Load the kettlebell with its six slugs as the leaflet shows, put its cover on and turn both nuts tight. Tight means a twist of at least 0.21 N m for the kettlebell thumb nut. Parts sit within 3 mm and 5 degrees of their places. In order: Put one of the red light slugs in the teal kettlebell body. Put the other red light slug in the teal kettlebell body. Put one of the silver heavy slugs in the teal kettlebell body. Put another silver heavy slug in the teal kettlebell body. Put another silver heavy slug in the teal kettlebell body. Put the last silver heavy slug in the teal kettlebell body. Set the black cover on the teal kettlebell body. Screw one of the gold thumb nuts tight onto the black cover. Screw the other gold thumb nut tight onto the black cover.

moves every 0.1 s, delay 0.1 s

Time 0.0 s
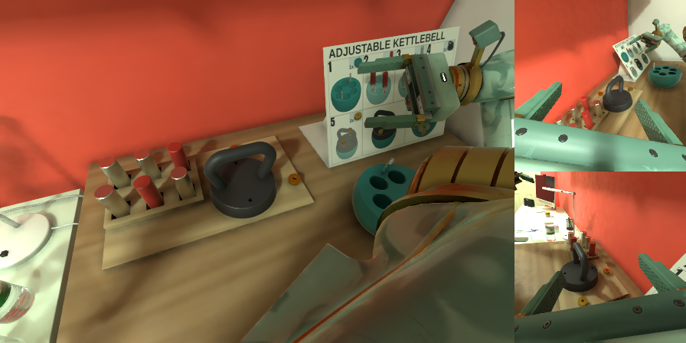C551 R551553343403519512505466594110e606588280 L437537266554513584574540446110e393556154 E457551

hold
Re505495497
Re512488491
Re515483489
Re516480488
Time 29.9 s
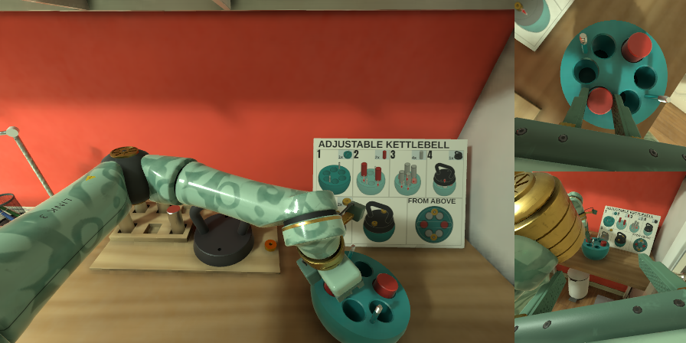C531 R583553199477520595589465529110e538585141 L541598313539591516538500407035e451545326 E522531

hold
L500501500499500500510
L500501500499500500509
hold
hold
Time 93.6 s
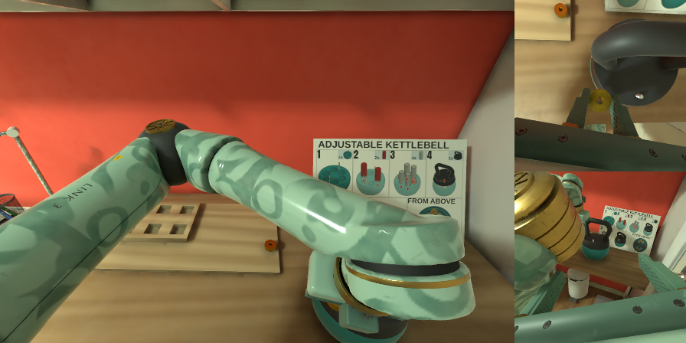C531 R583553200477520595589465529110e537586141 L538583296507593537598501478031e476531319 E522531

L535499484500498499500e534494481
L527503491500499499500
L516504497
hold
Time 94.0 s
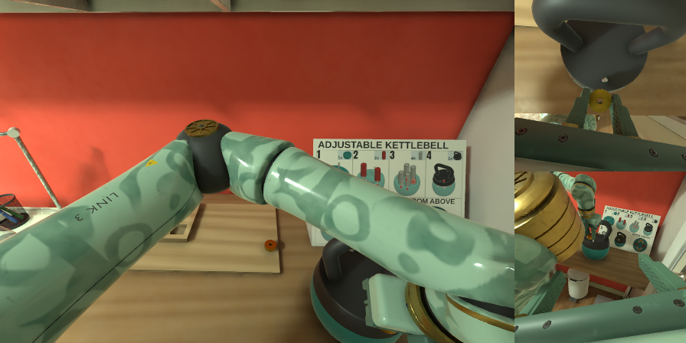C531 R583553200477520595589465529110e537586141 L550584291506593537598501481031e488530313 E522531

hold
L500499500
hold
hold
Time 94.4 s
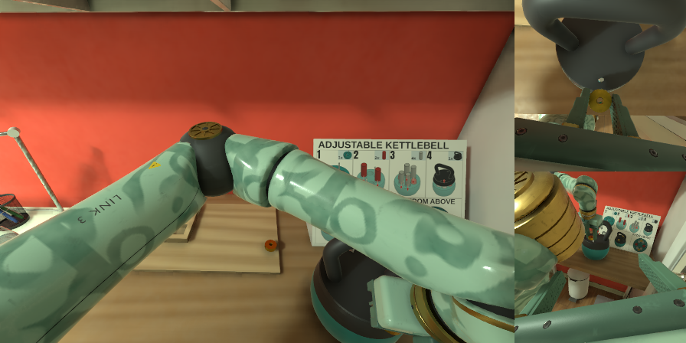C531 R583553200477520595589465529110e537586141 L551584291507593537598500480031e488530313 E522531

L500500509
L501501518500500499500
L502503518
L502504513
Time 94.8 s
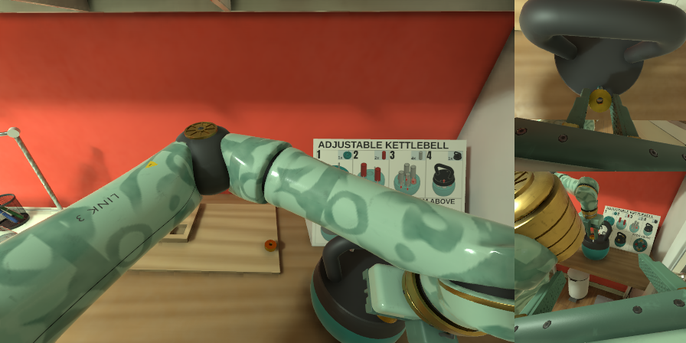C531 R583553200477520595589465529110e537586141 L551585296508593536598500480031e486531314 E522531

L501504507
L500504502
L500505500
L500505499
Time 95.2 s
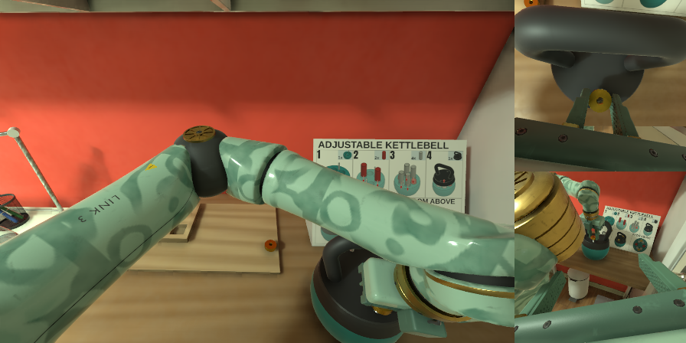C531 R583553200477520595589465529110e537586141 L552587298508593537598500480031e485533315 E522531

L500505499
L500505500500501500500
L500503500500506500500
L500501499500513499500
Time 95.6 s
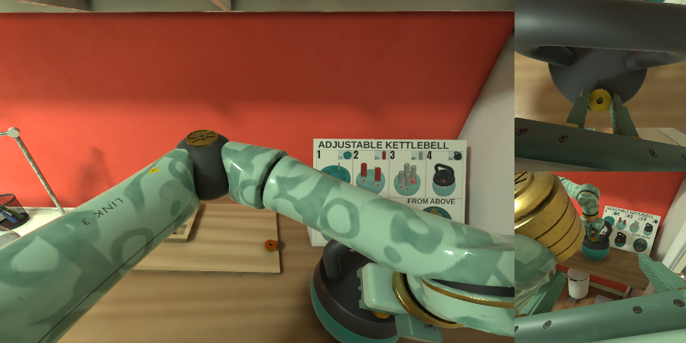C531 R583553200477520595589465529110e537586142 L552589298509593536597500477031e485534315 E522531

L500501499500516499500
L500501499500515500500
L500501499500509500500
hold
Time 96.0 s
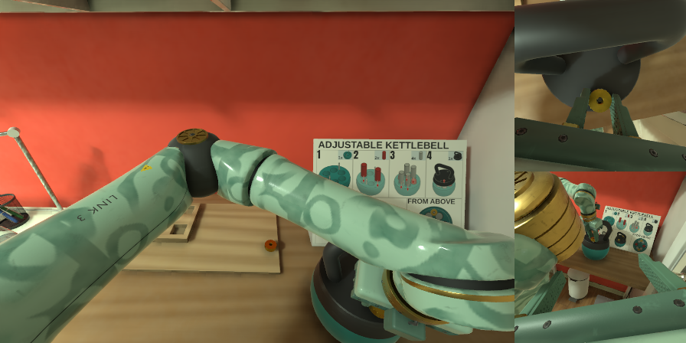C531 R583553200477520595589465529110e538586141 L552589298516592534591500458031e482534317 E522531

L500501499499501500500
hold
hold
L500499500500500500500
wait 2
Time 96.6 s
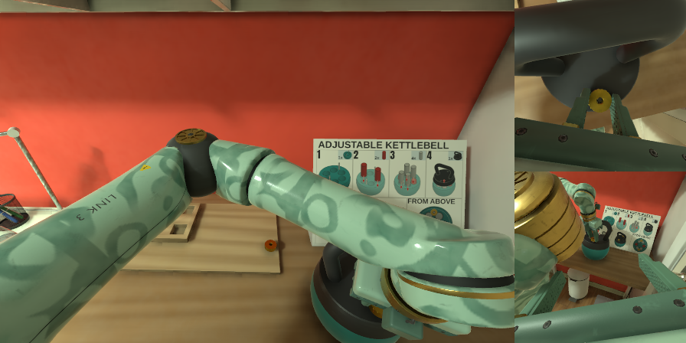C531 R583553200477520595589465529110e537586141 L552589298516593534591500458031e481534317 E522531

hold
L500500500500500500510
L500500500500500500505
hold
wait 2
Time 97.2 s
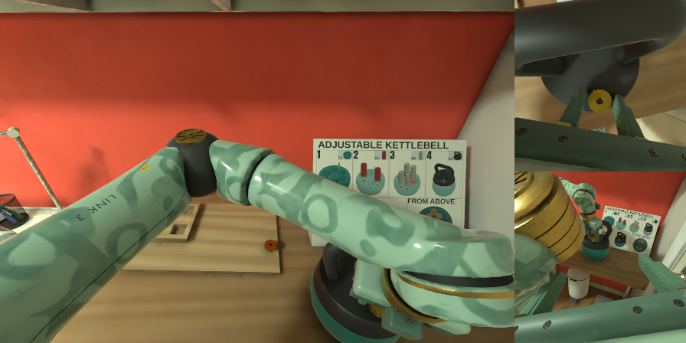C531 R583553200477520595589465529110e537586141 L552589298516593534591500458041e481534317 E522531

hold
hold
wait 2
L497500500
L493501501
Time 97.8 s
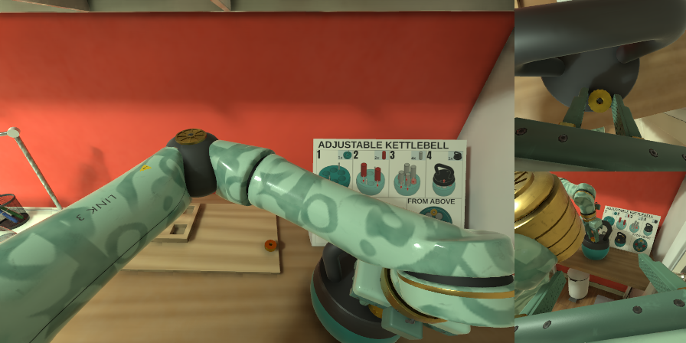C531 R583553200477520595589465529110e537586141 L552589298516593534591500458036e481534317 E522531

L491501497
L490501490
L496501488
L506501491500499501500
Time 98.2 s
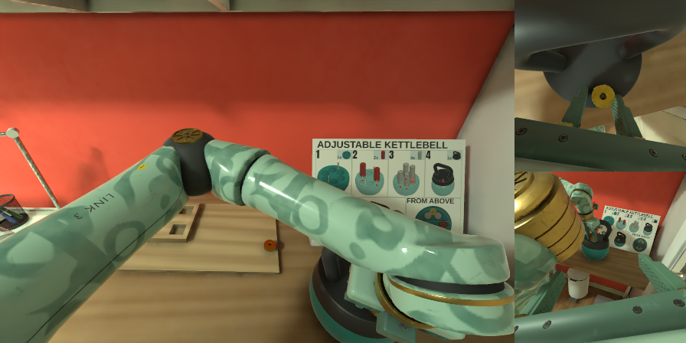C531 R583553200477520595589465529110e537586142 L549589296517592534590499457037e480534317 E522531

L511500500
L510499509
L511499514
L511499515
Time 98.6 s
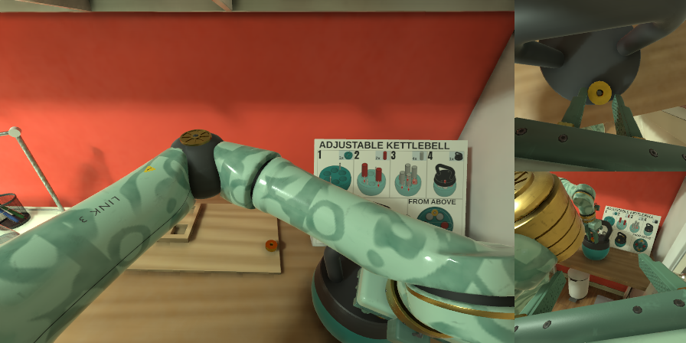C531 R583553200477520595589465529110e538586141 L553590297515593534591500459037e483534316 E522531

L503499512
L494499508
L489499500
L489499491
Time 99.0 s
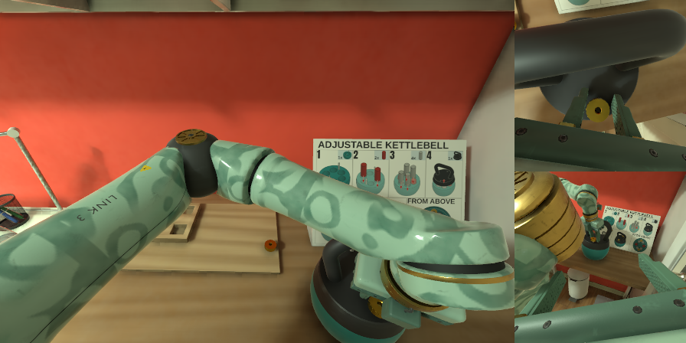C531 R583553200477520595589465529110e537586141 L552590301517592534591499458038e479534318 E522531

L488499485
L489499485
L496499487
L506499491
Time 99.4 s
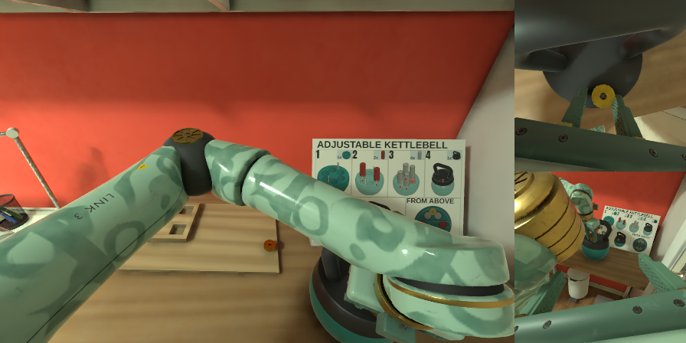C531 R583553200477520595589465529110e537586142 L550590296517592534591499458037e480534317 E522531

L510499500
L510500509
L511500514
L510500515
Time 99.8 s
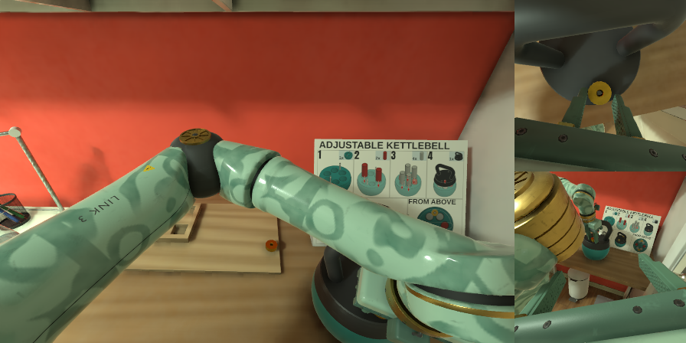C531 R583553200477520595589465529110e538586141 L553590297515593534591500459037e483534316 E522531

L503500512
L494499508
L489499500
L490499491
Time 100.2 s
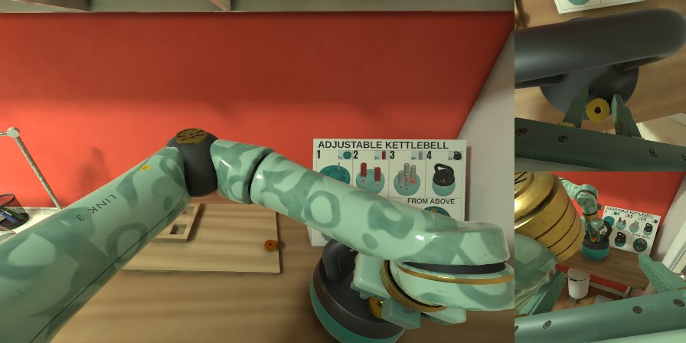C531 R583553200477520595589465529110e537586141 L552589301517592534591499458038e479534318 E522531

L488500485
L488500484
L496500487
L506500492
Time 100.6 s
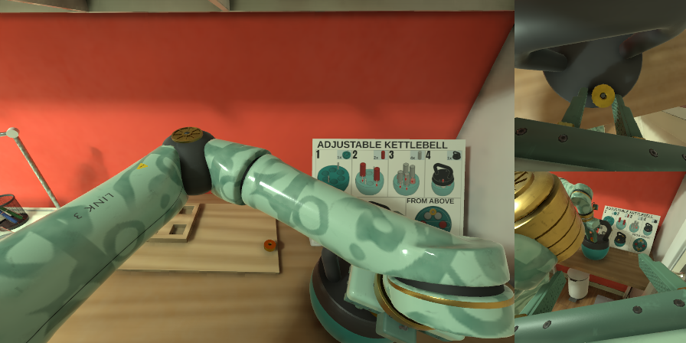C531 R583553200477520595589465529110e537586142 L549590296517592534591499457037e480534317 E522531

L511499500
L510499509
L511499514
L511499515
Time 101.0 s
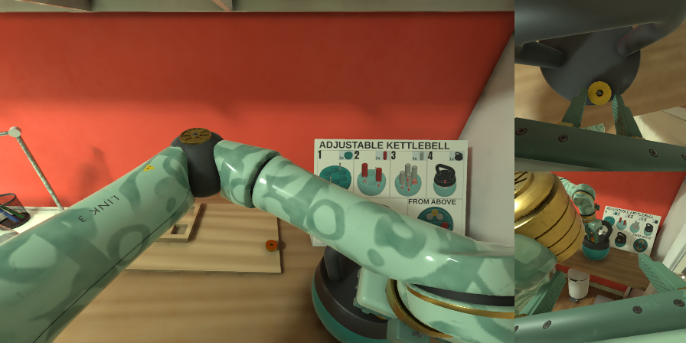C531 R583553200477520595589465529110e538586141 L553590297515593534591500459037e483534316 E522531

L503499512
L494499508
L489499500
L489500491
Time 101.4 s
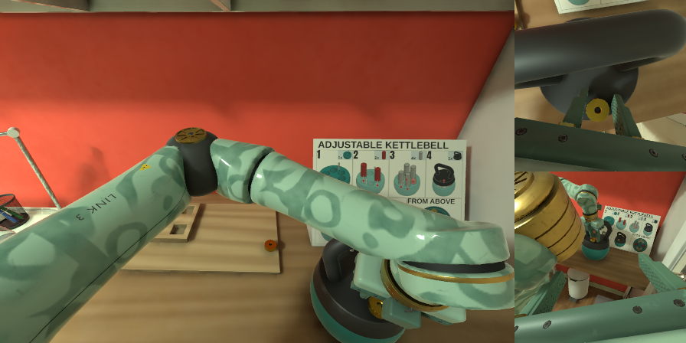C531 R583553200477520595589465529110e537586141 L552589302516593534591500458037e480534318 E522531

L488500485e500502500
L488500484
L496500487
L506499491
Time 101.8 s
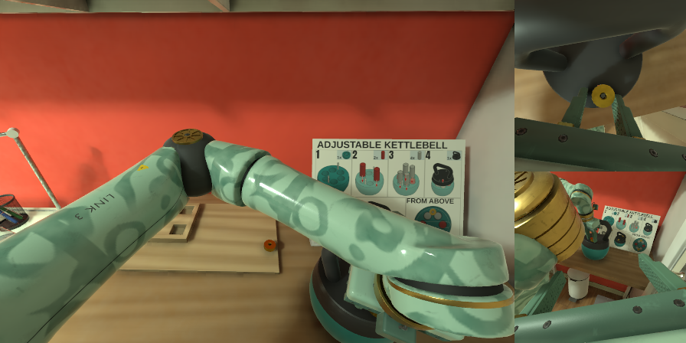C531 R583553200477520595589465529110e537586142 L549590296517592534590499457037e480534317 E522531

L510499500
L510500510
L511500515
L510499514
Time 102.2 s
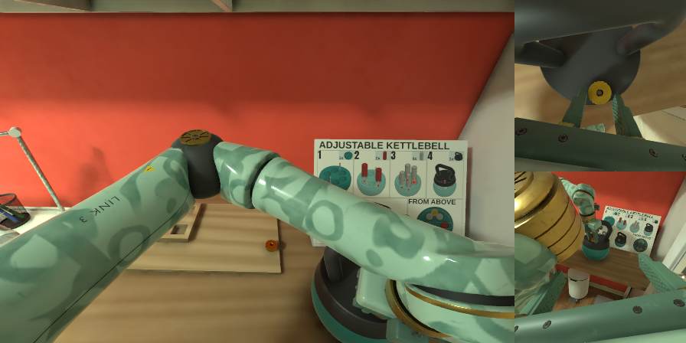C531 R583553200477520595589465529110e538586142 L553590297515593534591500459037e483534316 E522531

L503499512
L494499508
L489500500
L489500491
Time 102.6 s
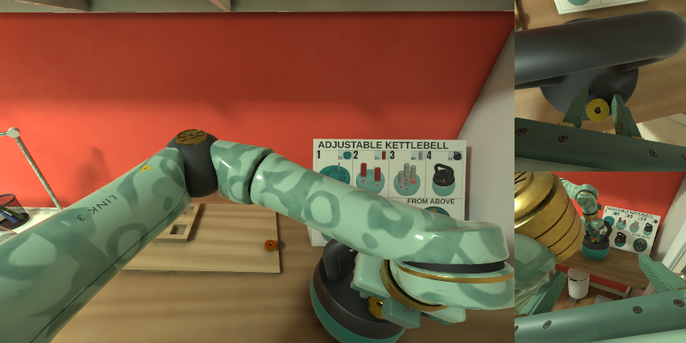C531 R583553200477520595589465529110e537586142 L552590302516592534591500458037e480534318 E522531

L488500485
L489500484
L496499488
L506499492
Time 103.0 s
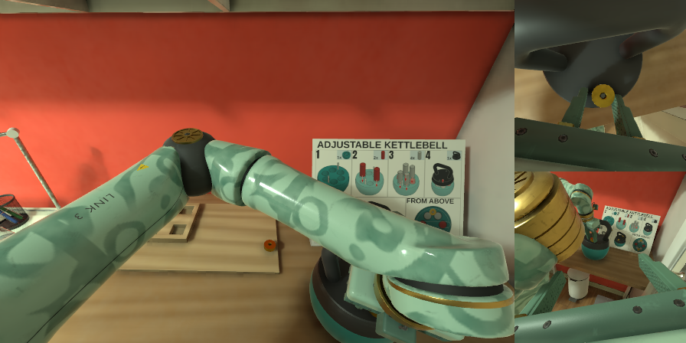C531 R583553200477520595589465529110e537586142 L550590296517592534591499458037e480534317 E522531

L510500499
L510500509
L511500514
L511500515
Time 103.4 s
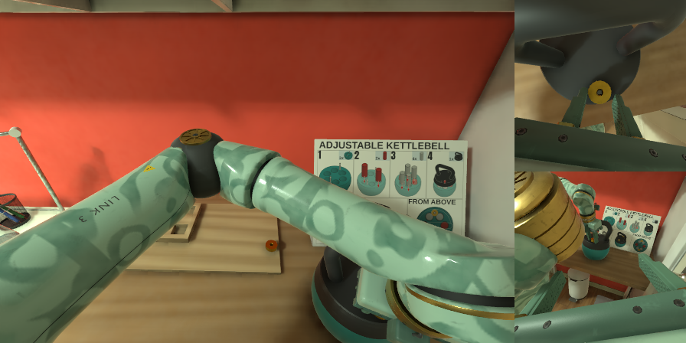C531 R583553200477520595589465529110e538586141 L553590298515593534591500459038e483534316 E522531

L503500512
L494500508
L489500500
L489499491
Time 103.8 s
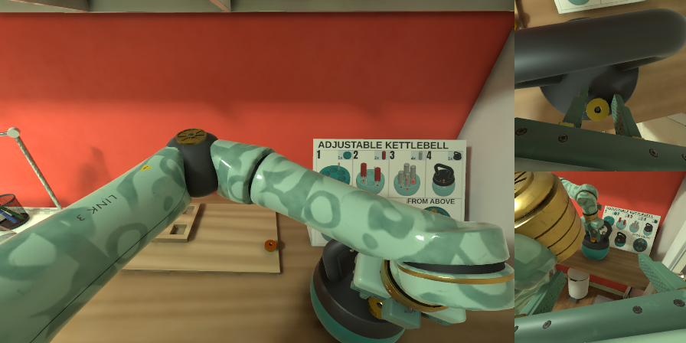C531 R583553200477520595589465529110e537586142 L552590302516593534591500458037e480534318 E522531

L488499485
L489499485
L496499487
L506499491
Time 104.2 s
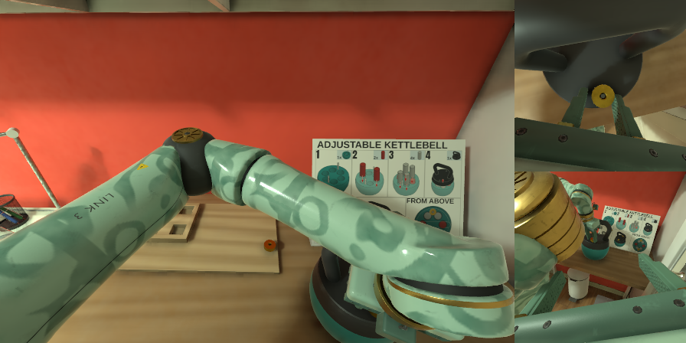C531 R583553200477520595589465529110e537586142 L550590296517592534591499458037e480534317 E522531

L510499499
L510500509
L511500514
L511499515
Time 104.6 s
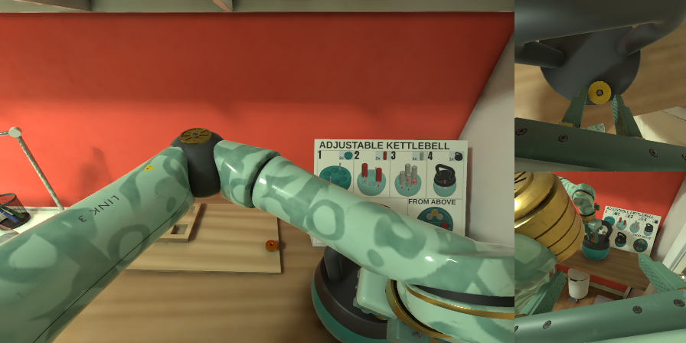C531 R583553200477520595589465529110e538586141 L553590297515593534591500459037e483534316 E522531

L503499512
L494499508
L489500500
L489500491
